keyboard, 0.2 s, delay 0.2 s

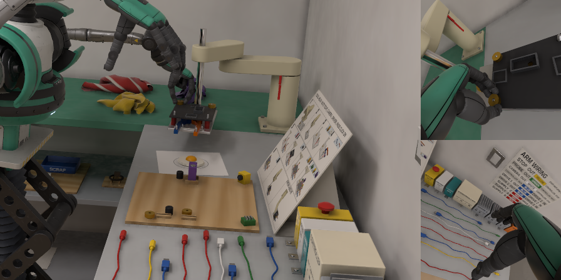R -94 257 1175, 0 100 0, 100 0 -7, 96, tips 15 -12 123, 21 106 124, 4 106 125, -13 107 122, -28 104 102. L -52 580 2204, 1 100 1, -94 1 -35, 19, tips 17 -29 125, 24 -61 126, 7 -63 125, -10 -41 56, -22 -41 51. Base. Camera 713, 2 31 95, 100 -8 0

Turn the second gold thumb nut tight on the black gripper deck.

L> f1 q15 z11 thumb 1 6 0 index 0 -7 0 middle 0 -5 0 ring 0 0 2
